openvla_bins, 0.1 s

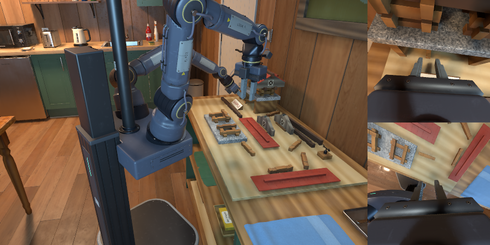R 244 -102 937, 1 89 45, 62 34 -70, 29. L 365 -167 1555, 69 57 45, 21 43 -88, 32. Base. Camera 610, -1 -90 -44

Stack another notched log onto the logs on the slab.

128 128 128 128 128 128 67 130 129 129 128 129 128 74 128 128 128
